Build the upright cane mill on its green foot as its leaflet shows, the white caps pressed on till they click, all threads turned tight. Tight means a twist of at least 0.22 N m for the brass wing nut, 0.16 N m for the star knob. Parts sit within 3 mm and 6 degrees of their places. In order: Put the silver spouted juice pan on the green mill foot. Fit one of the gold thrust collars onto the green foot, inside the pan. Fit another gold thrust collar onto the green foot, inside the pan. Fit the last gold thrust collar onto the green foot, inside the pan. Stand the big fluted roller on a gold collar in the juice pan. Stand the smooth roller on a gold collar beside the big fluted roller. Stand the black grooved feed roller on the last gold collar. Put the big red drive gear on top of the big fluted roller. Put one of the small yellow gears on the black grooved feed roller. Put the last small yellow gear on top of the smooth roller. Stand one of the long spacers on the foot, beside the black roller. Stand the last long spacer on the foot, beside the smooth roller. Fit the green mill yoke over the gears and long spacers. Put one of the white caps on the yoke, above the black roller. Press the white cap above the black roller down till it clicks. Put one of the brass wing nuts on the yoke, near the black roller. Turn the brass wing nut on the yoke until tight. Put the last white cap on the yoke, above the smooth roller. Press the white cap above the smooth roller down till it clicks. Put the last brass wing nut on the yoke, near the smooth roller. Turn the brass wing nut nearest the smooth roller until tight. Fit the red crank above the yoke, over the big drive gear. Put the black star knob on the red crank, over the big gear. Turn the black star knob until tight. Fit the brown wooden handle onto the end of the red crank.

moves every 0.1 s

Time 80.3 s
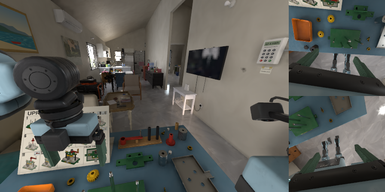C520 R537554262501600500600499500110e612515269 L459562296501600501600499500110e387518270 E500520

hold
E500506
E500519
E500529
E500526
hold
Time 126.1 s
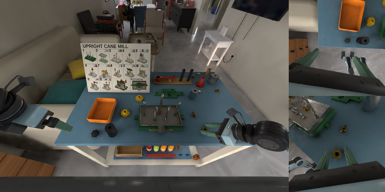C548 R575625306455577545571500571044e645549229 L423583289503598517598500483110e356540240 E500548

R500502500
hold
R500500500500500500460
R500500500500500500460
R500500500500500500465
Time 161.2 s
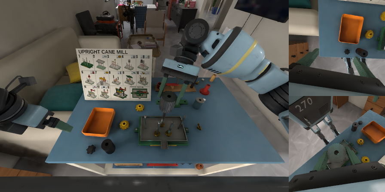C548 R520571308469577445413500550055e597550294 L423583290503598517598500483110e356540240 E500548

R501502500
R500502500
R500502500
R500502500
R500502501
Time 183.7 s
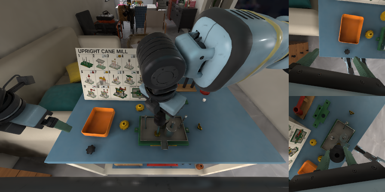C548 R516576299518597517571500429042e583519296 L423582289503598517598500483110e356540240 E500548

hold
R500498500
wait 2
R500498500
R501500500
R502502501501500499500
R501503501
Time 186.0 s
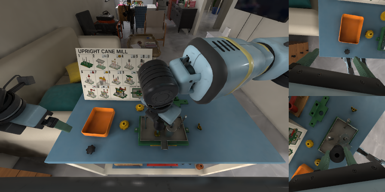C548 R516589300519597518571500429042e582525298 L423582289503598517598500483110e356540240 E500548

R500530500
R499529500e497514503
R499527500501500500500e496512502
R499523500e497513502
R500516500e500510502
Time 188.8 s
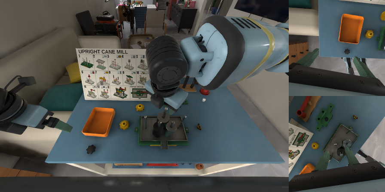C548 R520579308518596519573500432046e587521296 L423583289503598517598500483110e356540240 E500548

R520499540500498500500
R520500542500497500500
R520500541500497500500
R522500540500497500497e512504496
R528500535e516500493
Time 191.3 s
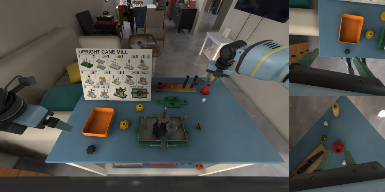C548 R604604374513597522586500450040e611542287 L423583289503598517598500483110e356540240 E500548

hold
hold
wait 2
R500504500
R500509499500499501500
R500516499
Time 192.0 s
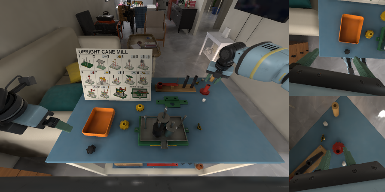C548 R604606374513597522587500450040e611543287 L423583289503598517598500483110e356540240 E500548

R501520499
R500522499
R500520500
R500514500
R500508500
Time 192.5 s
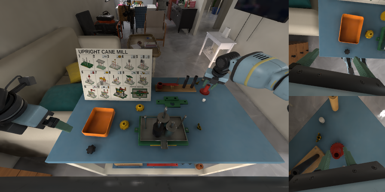C548 R604616374512597522587500450040e610549287 L423583289503598517598500483110e356540240 E500548

R500503500
hold
R500500500500500500461
hold
hold
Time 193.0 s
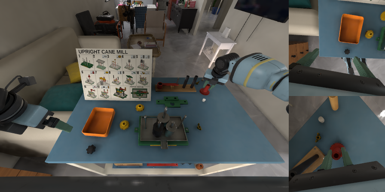C548 R604617374512597522587500450024e610549287 L423583289503598517598500483110e356540240 E500548

hold
hold
hold
R499495500
R497488499500499500500
R493477495501496500500e509485495
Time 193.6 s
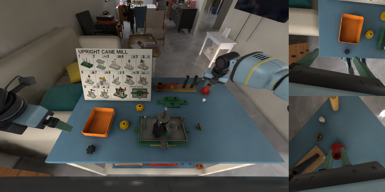C548 R603615374512597522587500451024e611548287 L423583289503598517598500483110e356540240 E500548

R486471489501493500500
R479469483500490500500
R474472480500487500500
R471472478500486500500
R470472478500486500500
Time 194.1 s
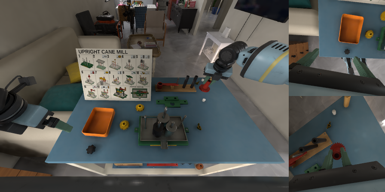C548 R592600365508596525595500469024e619540281 L423583289503598517598500483110e356540240 E500548

R470472478500485500500
R470472477499485500500e506486493
R470472477499485500500e505486493
R470473478500486500500e503487495
R470472478500486500500
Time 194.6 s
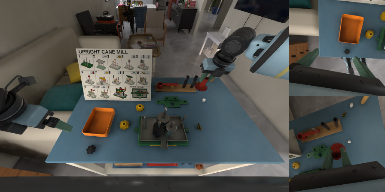C548 R576585353501597526600500496024e622533277 L423583290503598517598500483110e356540240 E500548

R470474477500485500500
R470472478500485500500
R470473477500486500500
R471474478500486500500
R471476478500486500500
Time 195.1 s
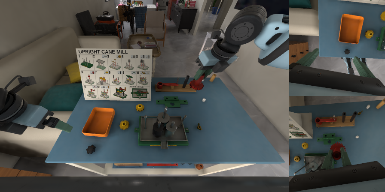C548 R560571341494597525597500523024e621527277 L423583289503598517598500483110e356540240 E500548

R470482477500486500500e493488503
R469489476500486500500
R468495475500487500500
R467498474500487500500
R467500474500487500500
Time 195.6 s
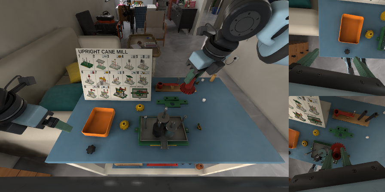C548 R542565327488597523588499547024e617523279 L423583289503598517598500483110e356540240 E500548

R466500474500486501500
R466500474499486501500e484493510
R467500474499487500500
R471501477500489500500
R477504482500491500500
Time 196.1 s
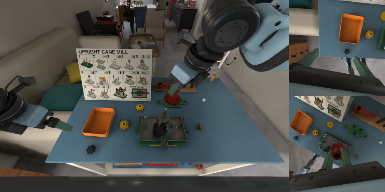C548 R525566314483597519574500567024e609521285 L423583290503598517598500483110e356540240 E500548

R487505490500494500500
R494505496
hold
hold
hold
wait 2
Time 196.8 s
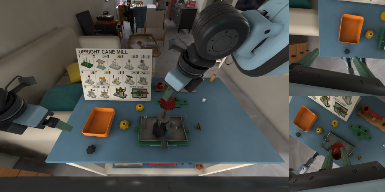C548 R521568311482597518571500571024e606522287 L423583289503598517598500483110e356540240 E500548

R500501500
R500503499
R500504499
R500504500
R500504500
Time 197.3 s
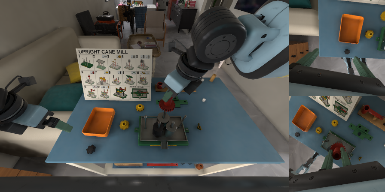C548 R521570311482597518571500571024e607523287 L423583289503598517598500483110e356540240 E500548

R500504500
R500504500
R500504500
R500504500
R500505500
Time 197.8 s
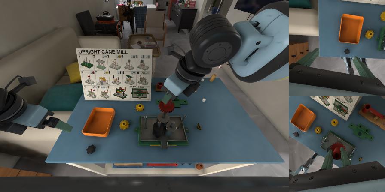C548 R521572311482597518571500571024e607524287 L423583289503598517598500483110e356540240 E500548

R500505500
R500504500
R500504500
R500504500
R500504500
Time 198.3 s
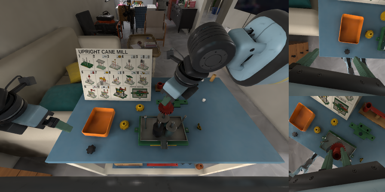C548 R521575311482597518571500571024e607526287 L423583289503598517598500483110e356540240 E500548

R500504500
R500505500
R500505500
R500503500
hold
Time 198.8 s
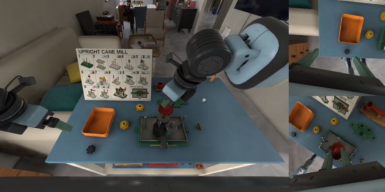C548 R521578311482597518571500571024e607527288 L423583289503598517598500483110e356540240 E500548

hold
R500504500501500499500
R500511499e499501501
R500519500e501506501
R501523500e499511502
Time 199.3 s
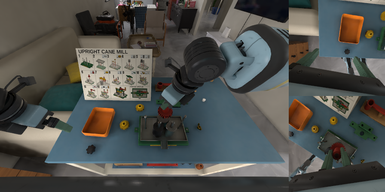C548 R521583311483597519571499571024e607528288 L423583289503598517598500483110e356540240 E500548

R501522500e499512502
R500520500e499510502
R500512500
R500507500
hold
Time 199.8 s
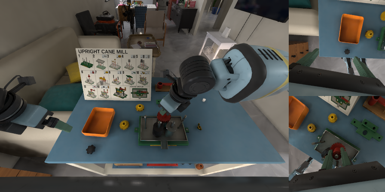C548 R521591311483597519571499571024e607533289 L423582289503598517598500483110e356540240 E500548

hold
hold
R500500500500500499510
R500500500500500500508
R500500500500500500500
hold
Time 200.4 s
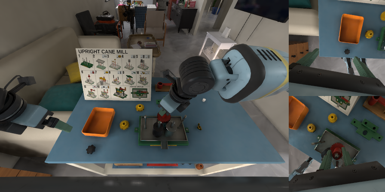C548 R521592311483597519571499571032e606533289 L423582289503598517598500483110e356540240 E500548

hold
hold
R500494500
R500486500
R500476500
R498469499
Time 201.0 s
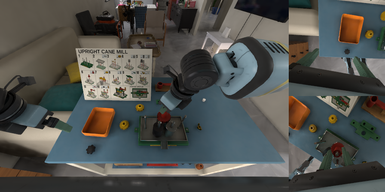C548 R521586311483597519571499571032e606530289 L423582289503598517598500483110e356540240 E500548

R491470500499503499500
R482478501498507499504
R470488501497510498500e465483515
R462497501496513497503
R461506501496515497500
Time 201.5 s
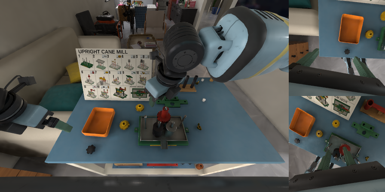C548 R509576311489598517580499560039e592522294 L423583289503598517598500483110e356540240 E500548

R464515501496515498500
R469525501495515498500
R473533501495515498500
R473536501496515499500
R473536501496515499500e466518506
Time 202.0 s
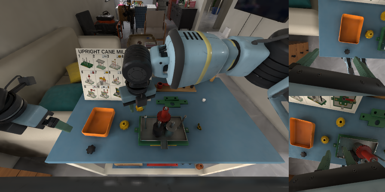C548 R492590312497599511594499534039e570528300 L423583289503598517598500483110e356540240 E500548

R473537500495516499500e466519504
R473536500495515500500e469520502
R473536500495515500500
R475533500495514500500
R481525500497511500500
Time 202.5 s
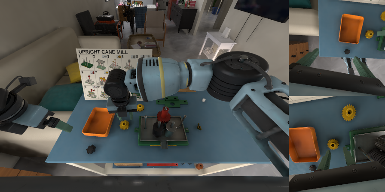C548 R477610312500600501600500506039e553541301 L423583290503598517598500483110e356540240 E500548

R488515500499507500500
R494507500
hold
hold
hold
hold
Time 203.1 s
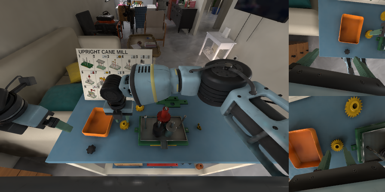C548 R474614312500600500600500500039e549544301 L423583290503598517598500483110e356540240 E500548

R500505501499500500500
R501512501
R501519500
R500521500
R500517500
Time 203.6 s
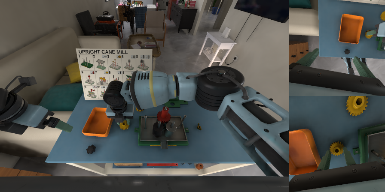C548 R474623312500600499600500500039e548548301 L423583290503598517598500483110e356540240 E500548

R500511500
hold
hold
R500500501500500501461
hold
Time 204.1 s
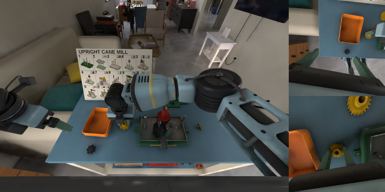C548 R474625312499600499600501500029e548550301 L423583290503598517598500483110e356540240 E500548

R500500500
hold
hold
hold
R500494500
R501487500
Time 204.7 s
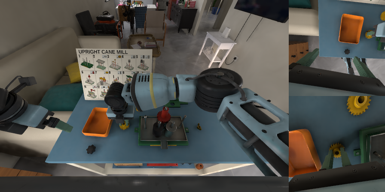C548 R474623312499600499600501500023e548550301 L423583290503598517598500483110e356540240 E500548

R504477499e505483502
R508469497
R512464496500501500500
R515462494
R517461494500501499500
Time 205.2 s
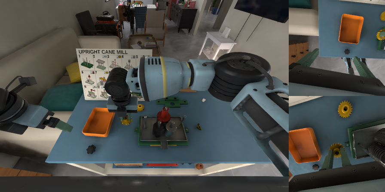C548 R480605310499600500600501499023e555540302 L423583290503598517598500483110e356540240 E500548

R517462494e518474499
R517462495500501500500
R518462494
R521467493499501500500
R524473492
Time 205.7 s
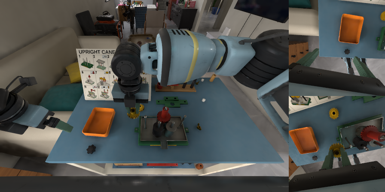C548 R490586307499600499600501497023e566528301 L423583290503598517598500483110e356540240 E500548

R530483490500501499500
R535491489
R538498488500501500500e539495492
R538500488500502500500
R533502489
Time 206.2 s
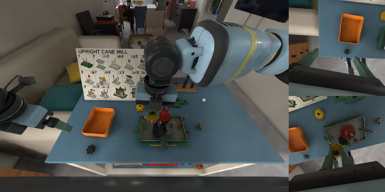C548 R509582300499600500600501494023e585524297 L423583289503598517598500483110e356540240 E500548

R524504492
R513506495
R505505498
R501503500
hold
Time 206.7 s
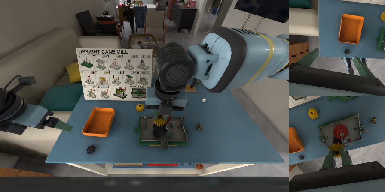C548 R515585299500600500600500494023e592526295 L423583289503598517598500483110e356540240 E500548

hold
hold
R500499500
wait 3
R500501500
R501503500500499500500
R501504500
R500504500
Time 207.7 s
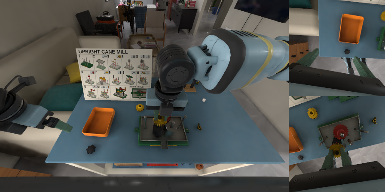C548 R515586299500600500600500495023e592526295 L423583289503598517598500483110e356540240 E500548

R500504500
R500505500
R500505500
R500504500
R500504500
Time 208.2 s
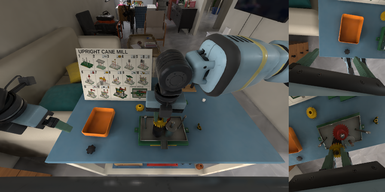C548 R515588299500600500600500495023e592528295 L423583289503598517598500483110e356540240 E500548

R500505500
R500505500
R500504500
R500503500
hold
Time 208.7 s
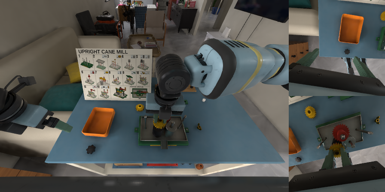C548 R515591299500600500600500495023e592529296 L423583289503598517598500483110e356540240 E500548

hold
hold
R500505500
R500511500
R500516500
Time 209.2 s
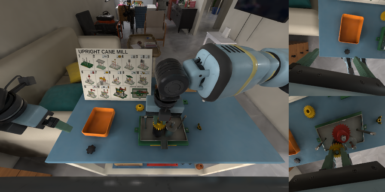C548 R515594299500600500600500496023e592531296 L423583289503598517598500483110e356540240 E500548

R500517500
R500513500
R500507500
R500503500
hold
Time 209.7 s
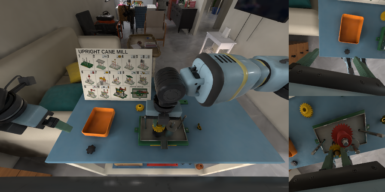C548 R515599299500600500600500496023e592534296 L423583289503598517598500483110e356540240 E500548

hold
hold
R500499500499500499510
R500499500500500499508e499495500
R500500500500500500500
hold
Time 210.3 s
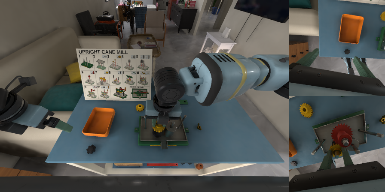C548 R515600299500600499600500495031e591534297 L423583290503598517598500483110e356540240 E500548

hold
hold
R500493500
R500484500
R500472500500501500500
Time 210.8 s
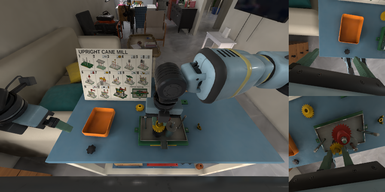C548 R515595299500600499600500495031e592532296 L423583290503598517598500483110e356540240 E500548

R500464500500502500503
R497464505500504500500
R493470512500506500503
R487482524500508500500e484489503
R482492533500508500500e478495506
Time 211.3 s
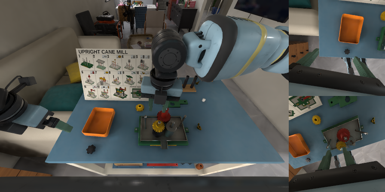C548 R511580307500600499599500485037e589523296 L423583289503598517598500483110e356540240 E500548

R479499538500508500500e475499507
R478502540500508500500
R480509537500509500500
R483520531501509500503
R486530527501508501500
